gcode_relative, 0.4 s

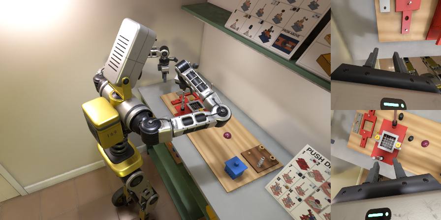R 429 -41 302, 41 14 -90, 33 -94 0, 38. L 509 280 183, 0 0 -100, -50 -87 0, 42. Base. Camera -258 -700 987, 46 59 -66, 79 -62 0

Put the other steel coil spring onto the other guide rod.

T1 G91 G1 X24.9 Y-105.1 Z-28.1 A0.1 B0.0 C-25.4 S38.3
